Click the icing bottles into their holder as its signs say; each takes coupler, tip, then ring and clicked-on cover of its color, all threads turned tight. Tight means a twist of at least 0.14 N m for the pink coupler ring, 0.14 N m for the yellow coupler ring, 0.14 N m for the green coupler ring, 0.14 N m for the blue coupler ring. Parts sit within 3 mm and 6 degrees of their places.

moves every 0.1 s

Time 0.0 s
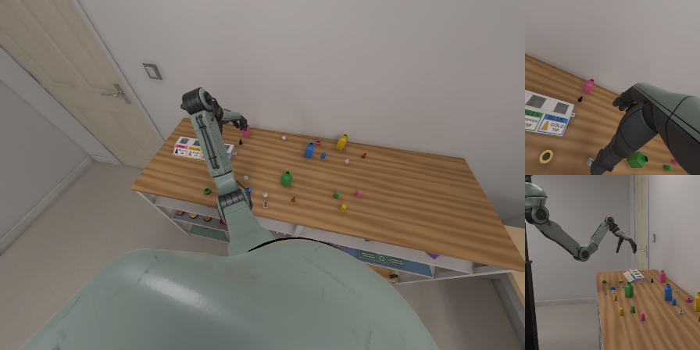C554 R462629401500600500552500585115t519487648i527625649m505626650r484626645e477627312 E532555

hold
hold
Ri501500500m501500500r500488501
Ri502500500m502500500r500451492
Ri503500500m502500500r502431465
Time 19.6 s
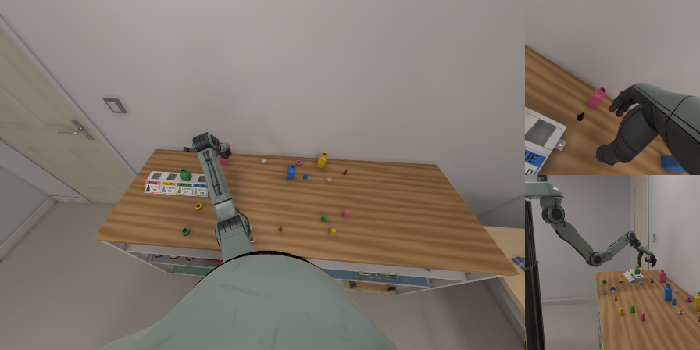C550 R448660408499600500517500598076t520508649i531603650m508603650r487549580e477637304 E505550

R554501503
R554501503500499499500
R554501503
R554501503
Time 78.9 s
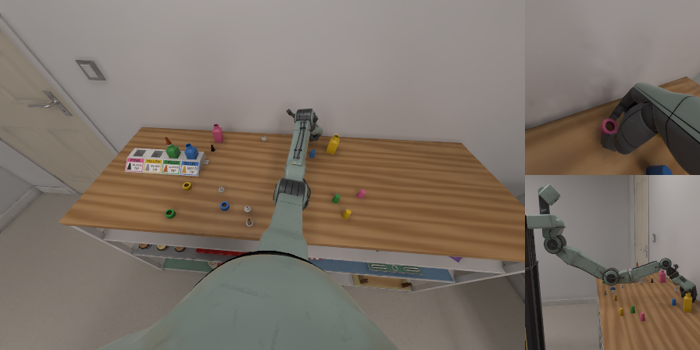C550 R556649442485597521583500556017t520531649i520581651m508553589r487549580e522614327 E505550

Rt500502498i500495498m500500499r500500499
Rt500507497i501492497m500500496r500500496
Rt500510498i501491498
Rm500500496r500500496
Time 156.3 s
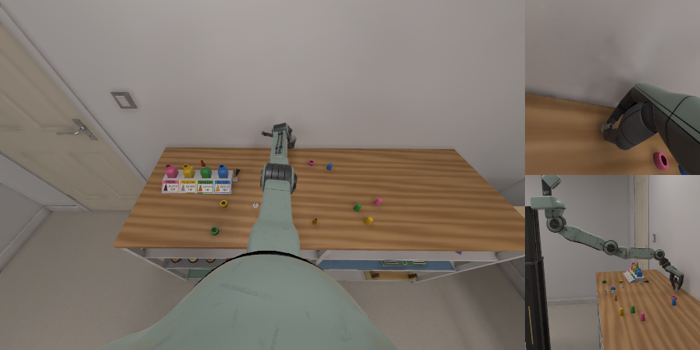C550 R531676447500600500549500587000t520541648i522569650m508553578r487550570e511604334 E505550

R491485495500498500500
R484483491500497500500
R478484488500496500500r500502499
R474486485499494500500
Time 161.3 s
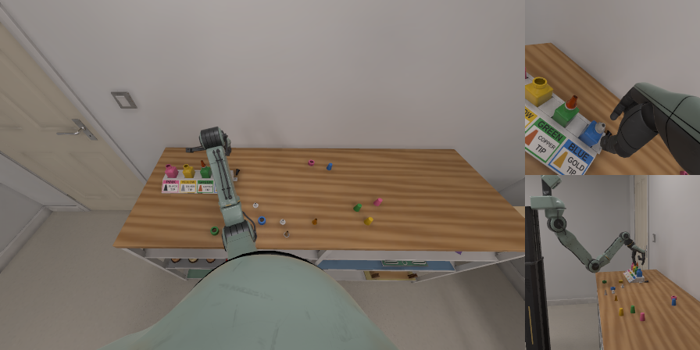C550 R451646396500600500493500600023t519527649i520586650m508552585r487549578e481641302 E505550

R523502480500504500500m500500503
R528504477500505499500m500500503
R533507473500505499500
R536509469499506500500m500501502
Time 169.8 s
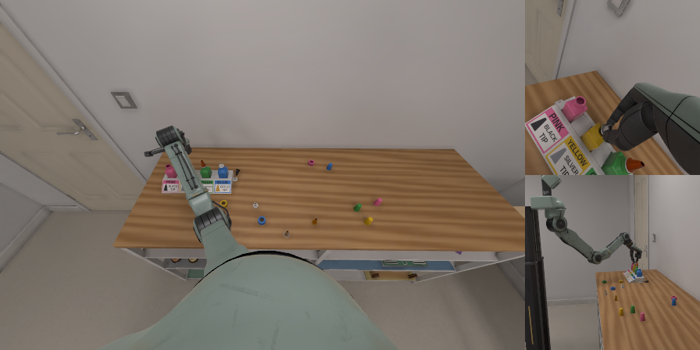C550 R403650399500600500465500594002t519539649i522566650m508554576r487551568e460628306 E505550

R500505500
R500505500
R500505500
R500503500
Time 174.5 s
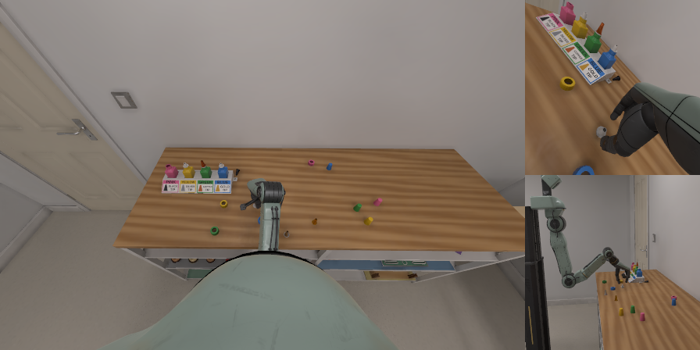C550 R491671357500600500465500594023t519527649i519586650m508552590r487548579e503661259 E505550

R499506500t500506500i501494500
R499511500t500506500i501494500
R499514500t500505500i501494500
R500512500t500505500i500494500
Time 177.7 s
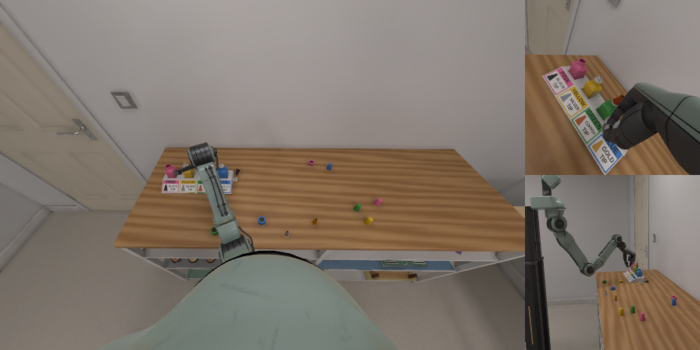C550 R431651379501600499461501592001t519541649i522569650m508555576r487551567e479647291 E505550

R453486518
R454487518501499501500
R454489518
R453491518501499500500
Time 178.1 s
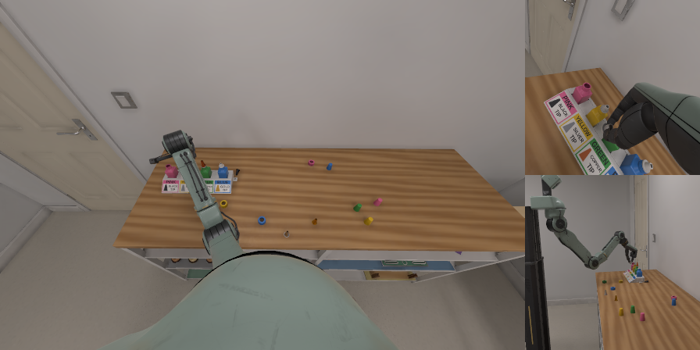C550 R410645387501600499460501592001t519541649i522569650m508555576r487551567e467637300 E505550

R454494519501499500500
R454497519501499501500
R456501518501499501500
R459503516501499501500
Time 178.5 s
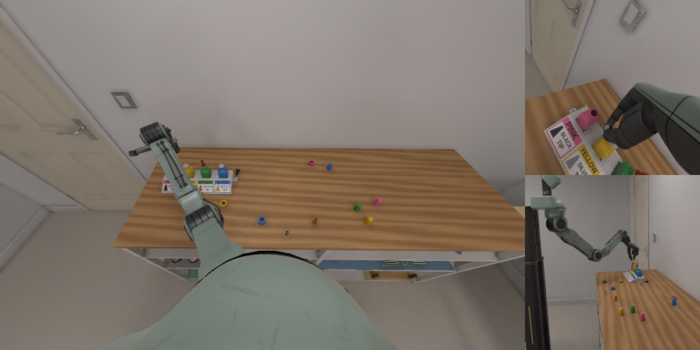C550 R390645394501600499458501591001t519541649i522569650m508555576r487551567e455624306 E505550

R467505513501499501500
R475507510501499501500
R486508507
R494506504
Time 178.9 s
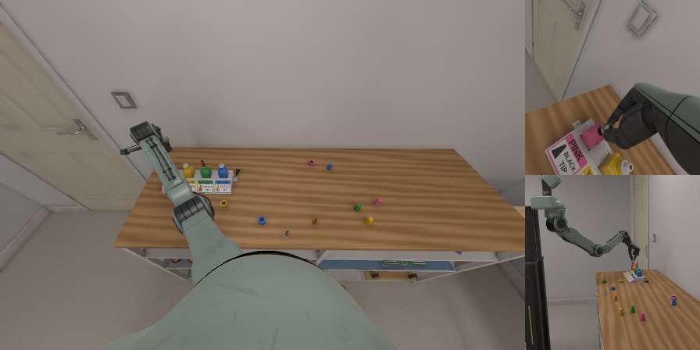C550 R380647398501600499457501590001t519541649i522569650m508555576r487551567e448616309 E505550

R499503502
R500501501
hold
hold
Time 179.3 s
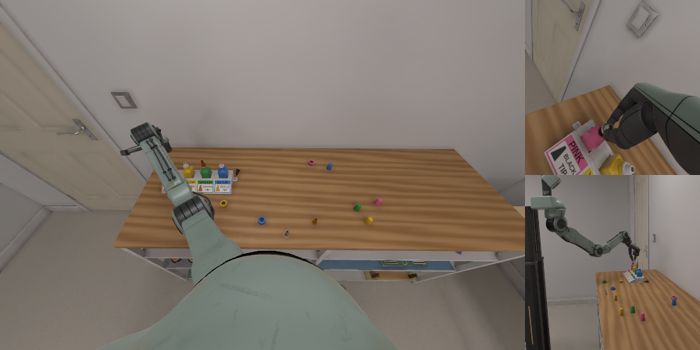C550 R380648398500600500457500590001t519541649i522569650m508555576r487551567e448616309 E505550

hold
R501501500
R501503499
R501505499
R500506500
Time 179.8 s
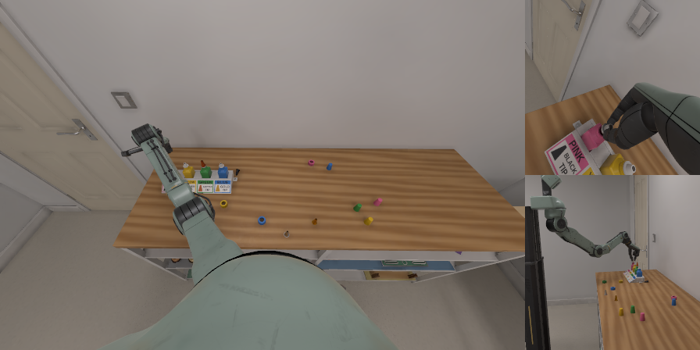C550 R380649398500600500457500590001t519541649i522569650m508555576r487551567e449617309 E505550

R500506500
R500506500
R500506500
R501505500
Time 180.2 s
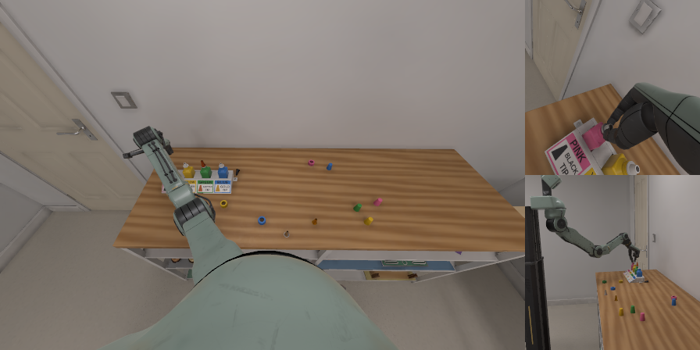C550 R380652398500600500457500590001t519541649i522568650m508555576r487551567e449617308 E505550

hold
R500500500
hold
hold
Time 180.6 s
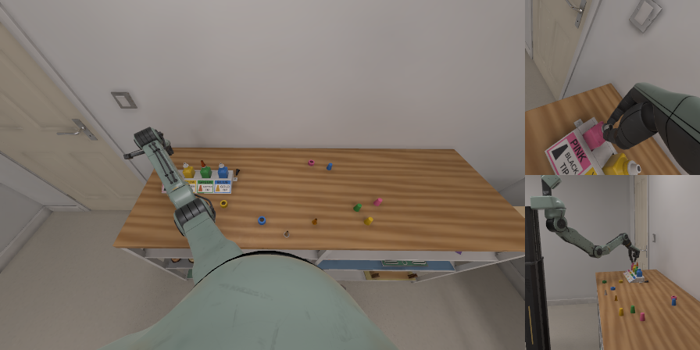C550 R380652398500600500457500590001t520541649i522568650m508555576r487551567e449618308 E505550

Rt501506498i501495498
R500499500t501500500i500499500
Rt500499500i500501500
hold
Rt500499500i500501500
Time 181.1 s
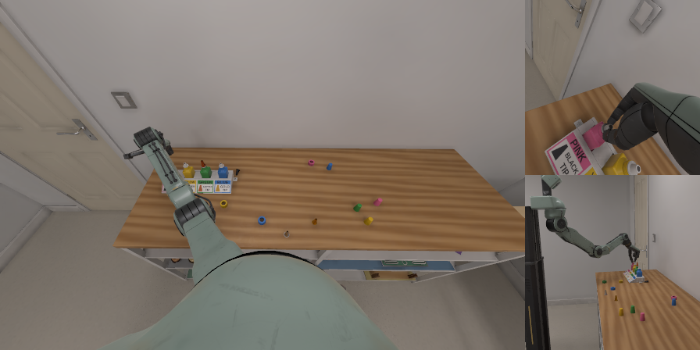C550 R380652398500600500457500590004t520539649i521570651m508555576r487551567e449618308 E505550

Rt500499500i500501500
Rt500495500i499505500m500500501r500500501
Rt500493500i499508500m500501504r500498506
R500495500t500491500i499510500m500498508r500497508
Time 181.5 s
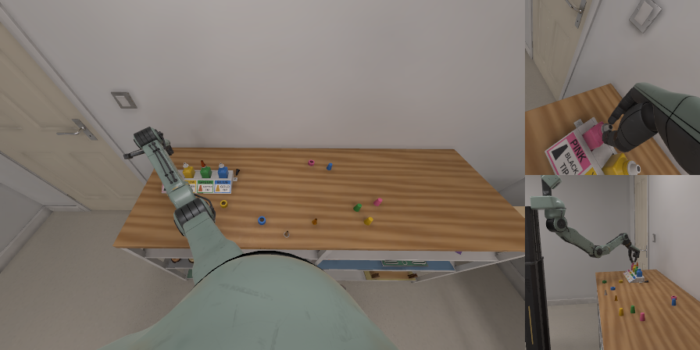C550 R380652398500600500457500590008t520536649i521573650m509555576r487551568e449618308 E505550

R501489500t500491500i499511500m499498509r500498508
R504486500500499500500r500499506
R509485501500497500500t500497500r500500504
R515486502500495500500m500500503
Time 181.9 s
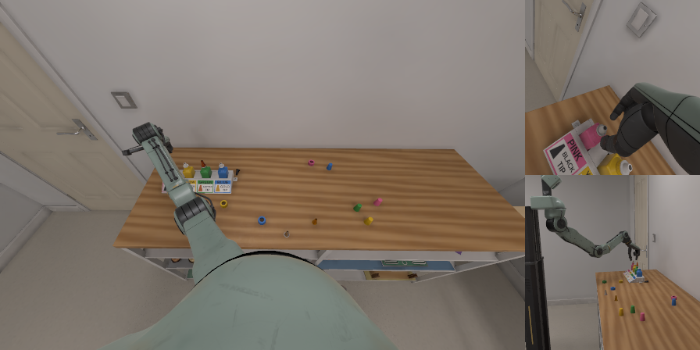C550 R382646398500600500456500590023t519527649i520586651m508553586r487548578e450617309 E505550

R522488503500493500500r500500501
R530490504500491500500m500500502
R536491505500488500500m500500502
R542493506499486500500m500500501
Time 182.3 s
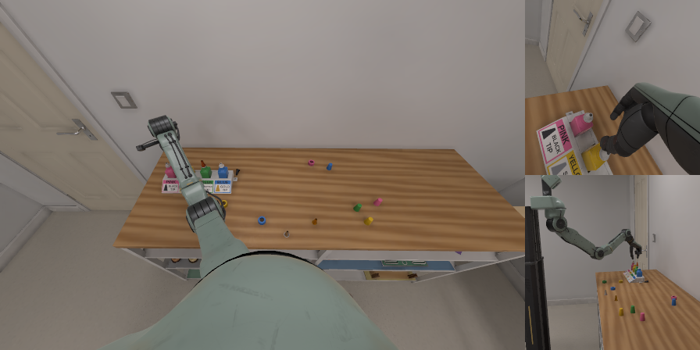C550 R394642400500600501443499582024t519526649i520586651m508552589r487548579e458621312 E505550

R547495507499485500500
R550497507499484500500
R551500507499483500500
R551503507499483500500
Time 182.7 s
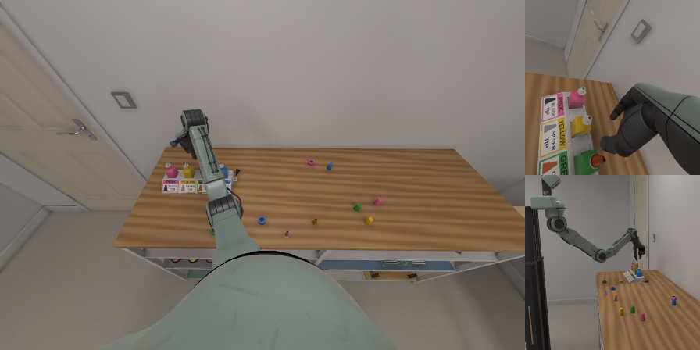C550 R415640403500600501425499566024t519526649i520586651m508552589r487548579e471623317 E505550

R551506507499484500500
R550511507499484500500
R550515507500484500500
R549520507500484500500
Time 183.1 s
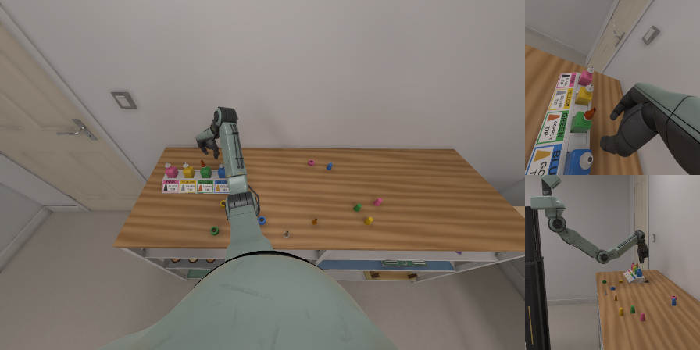C550 R438645407500600501411499545024t519526649i520586651m508552589r487548579e484623321 E505550

R547526506499484500500
R542531505499486499500
R535533505500489499500
R527532504500491500500
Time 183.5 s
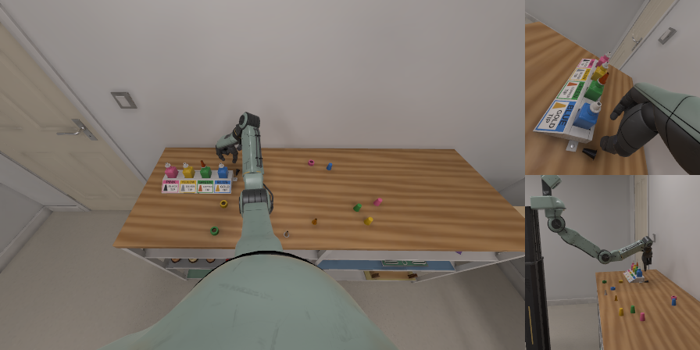C550 R456658409500600500403500525024t519526649i520586651m508552589r487548579e494622324 E505550

R520529503500493500500
R513522502500496499500
R507513501
R503506500
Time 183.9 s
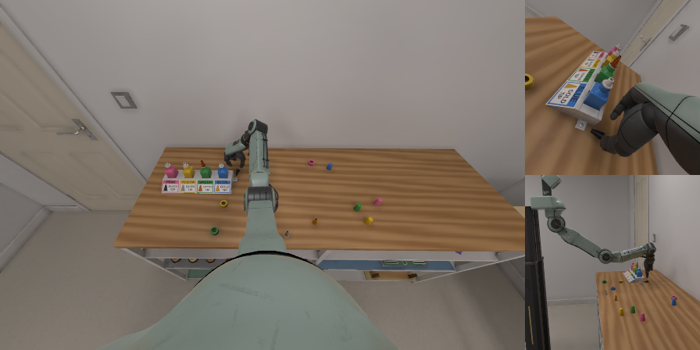C550 R463668410500600500402500518024t519526649i520586651m508552589r487548579e498620325 E505550

R501502499500499500500
hold
hold
hold
R499503500
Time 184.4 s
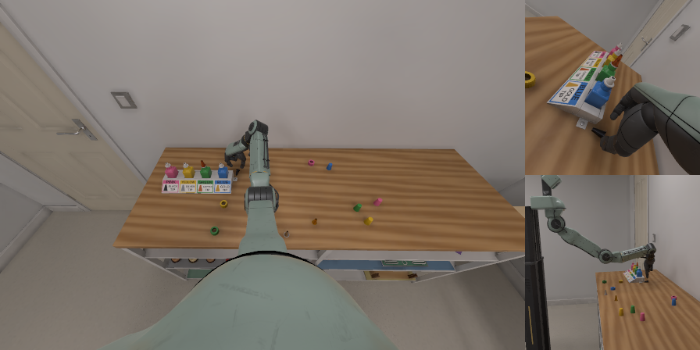C550 R463669410500600500401500517024t519526649i520586651m508552589r487548579e498620325 E505550

R499507500
R500512499
R500516499501501500500
R500518499
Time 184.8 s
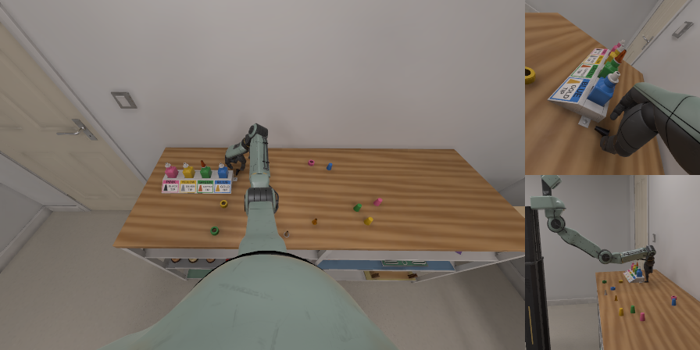C550 R463674410500600500402500518024t519526649i520586651m508552589r487548579e498622324 E505550

R499518499
R499513500
R500508500
R500503500
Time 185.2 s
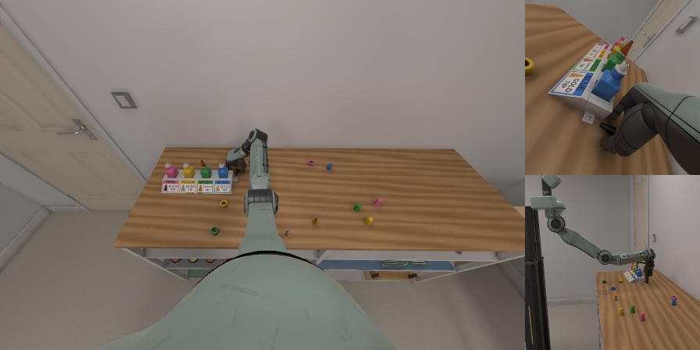C550 R463679410500600500402500518024t519526649i520586651m508552589r487548579e498622324 E505550

hold
Ri499499499
hold
Rt500503500i500496500
Rt500506499i500496500
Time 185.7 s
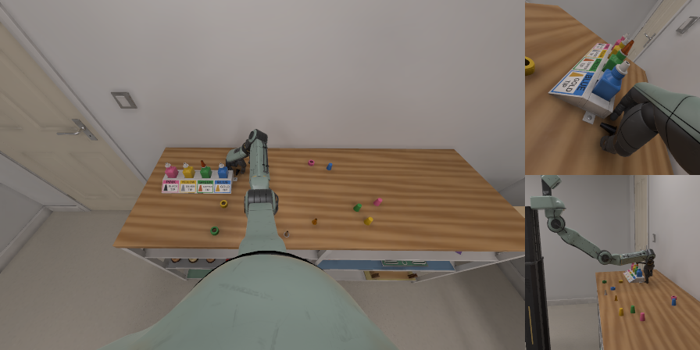C550 R463680410500600500402500518022t519527649i520584650m508552589r487548579e498622324 E505550

R500501500i500495500
Rt500505500i501494500
hold
Rt500503500i501494500
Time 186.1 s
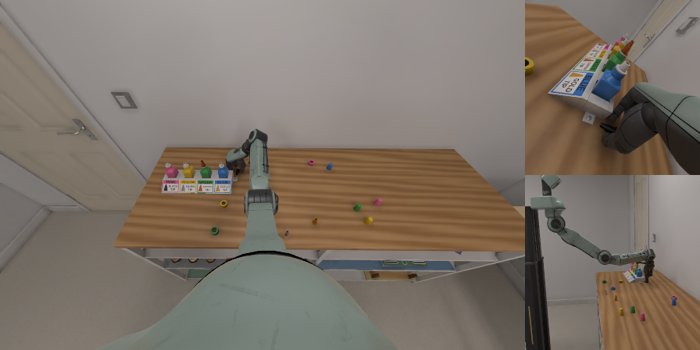C550 R462679410500600501402500518014t519533649i520580650m508552589r487548579e498622324 E505550

Rt500504500i501494500
Rt500504500i501493500
Rt500504500i501493500
Rt500504500i501493499
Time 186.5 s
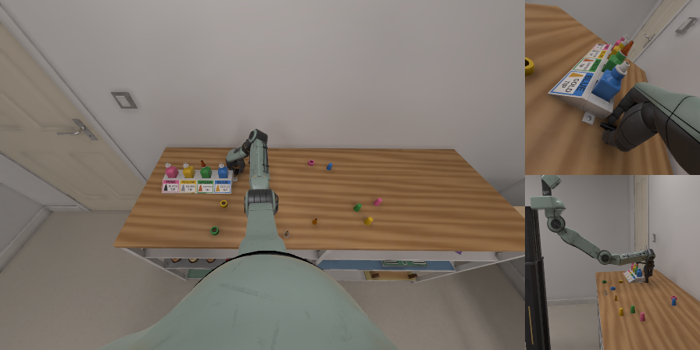C550 R462679410500600501402500518006t520538649i521573651m508552589r487548579e498622324 E505550

Rt500504500i501492499
Rt500499500i500497500
Rt500505498i500493498m500500499r500500499
Rt501512496i502488495m500500496r500500497
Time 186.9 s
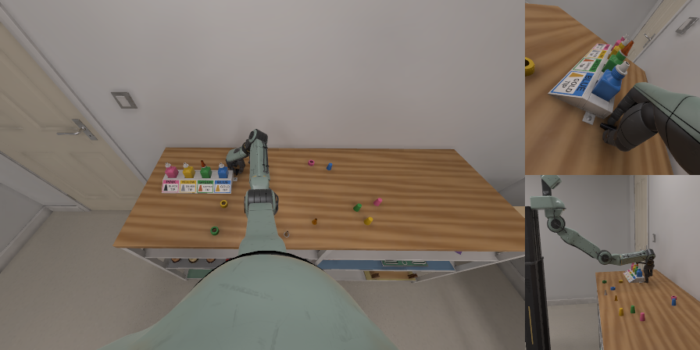C550 R462679410500600501402500518003t519539648i521570650m508552589r487548579e498622324 E505550

Rt502516495i503485494r500500496
Rm500500496r500500496
Rm500500496r500500497
Rm500500496r500500497
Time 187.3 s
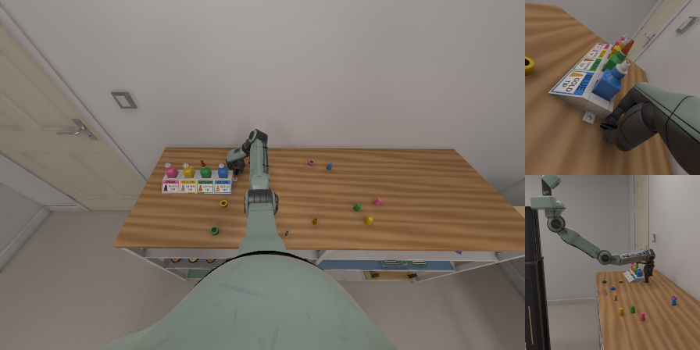C550 R463680410500600501402500518002t520540648i522569650m508553583r487548574e498622324 E505550

Rm500500496r500501497
hold
Rm500500496r500501497
hold
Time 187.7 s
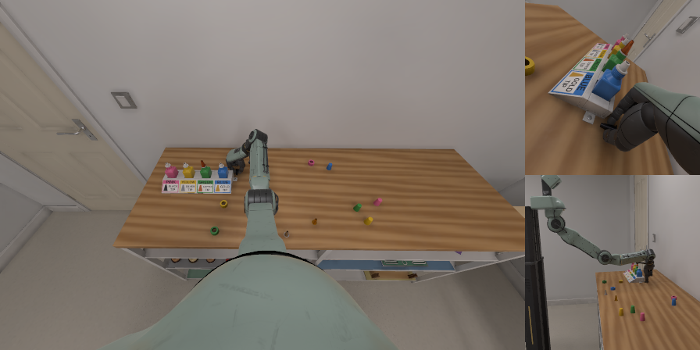C550 R463680410500600501402500518002t520540648i522569650m508553578r487550570e498622324 E505550

R500499500m500501497r500501497
R500496500
R501493500t502512497i501489497r500502498
R502491500500501500500t501508498i500494498m500501499
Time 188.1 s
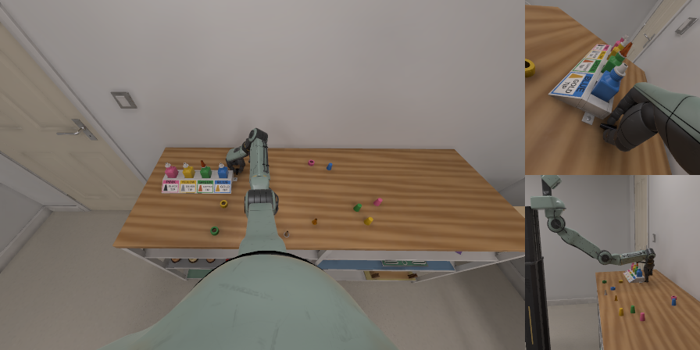C550 R463678410500600500402500518003t520540648i522570650m508554576r487551567e498622323 E505550

R505490499500505500500t501506499i500495499
R509490498500509500500r500500501
R514491498500513500500m500499501
R518492497499516500500t501507498i501492498
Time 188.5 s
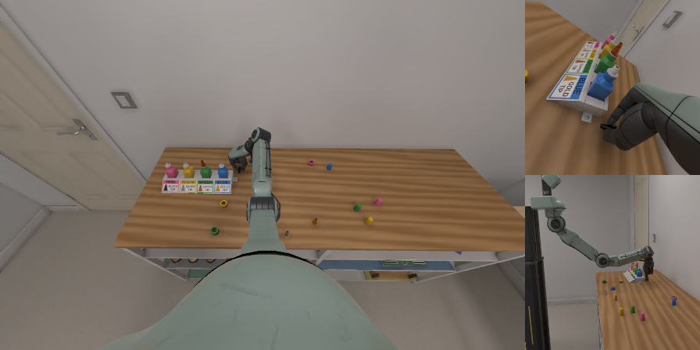C550 R468673409500600500406500534002t520540648i521570650m508554576r487552568e500627319 E505550

R520494497499518500500t501508498i501491497
R520495497500518500500t502510497i502490496r500500499
R520497497500519500500t502512497i502488496m500501499
R521497497500519500500t502513496i502488496
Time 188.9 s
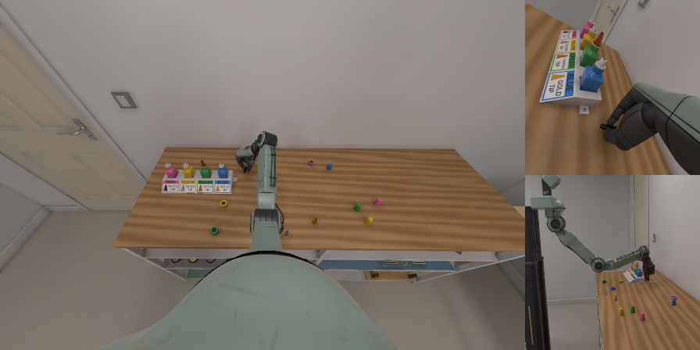C550 R477671408500600500419500559001t520541648i522569650m508554576r487552567e503635312 E505550

R520498497500519500500t502514495i502487495
R521500497500519500500t501515495i502485495
R521502497500518499500
R520503497500518499500
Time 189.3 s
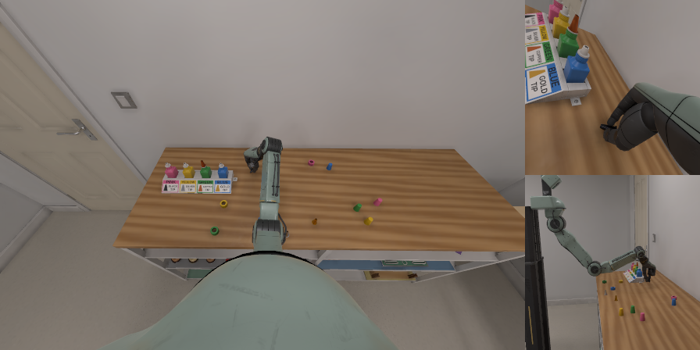C550 R486671407500600500440500580001t519541648i522569650m508554576r487552567e505641305 E505550

R517505497500517500500
R515506497500514500500
R511506498500510499500t502512497i502488496
R507504499500506499500t502508498i501492498
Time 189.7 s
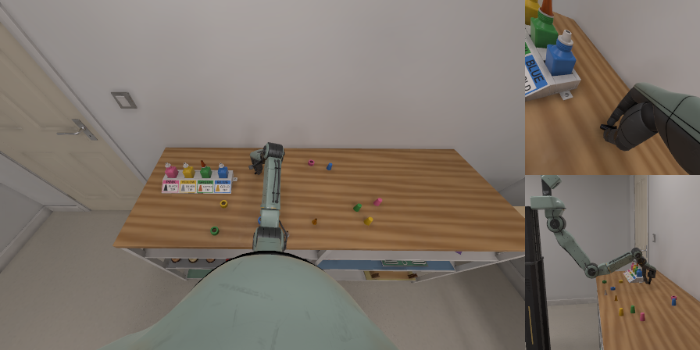C550 R492674406500600500456500590001t519541648i522569650m508554575r487552567e505644300 E505550

R502503500t502506498i501494498
Rm500499501r500500501
R500500500
hold
hold
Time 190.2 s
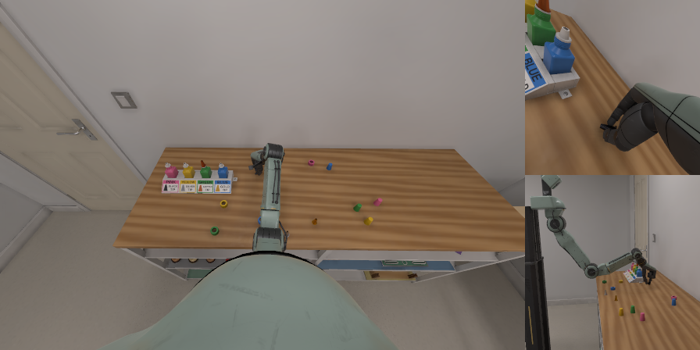C550 R492674406500600500457500590002t520540648i522569650m508553576r487552568e505645299 E505550

hold
R500501500
R500503500
R500506500
R500508499
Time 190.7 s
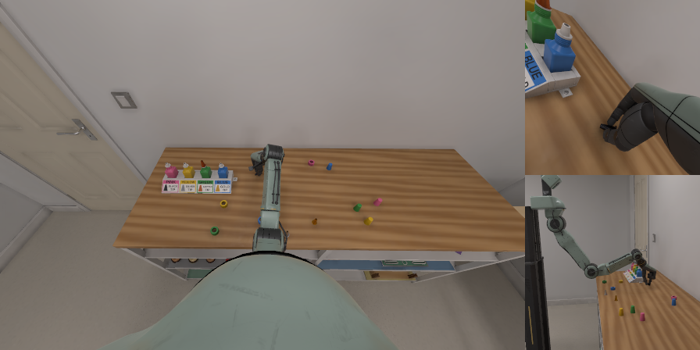C550 R492676406500600500457500590002t520540648i522569650m508553576r487552568e505645299 E505550

R500509499
R500508500
R500506500
R500504500
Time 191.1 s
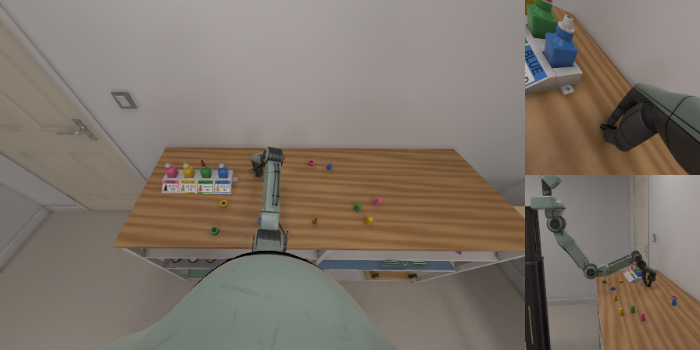C550 R492679406500600500457500590002t520540648i522569650m508553576r487552568e505646298 E505550

R500503500t501508498i501493498
Rt501509498i501491497
Rt501511498i502490497
Rt501512497i502488496
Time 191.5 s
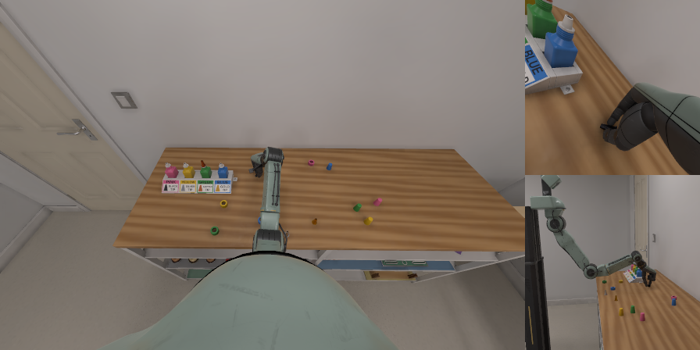C550 R492679406500600500457500590001t520541648i522569650m508553576r487552568e505646298 E505550

Rt501510497i502491497
Rt500503499i500497499
R500504500t500499500i499500500
Rt500499500i499501500
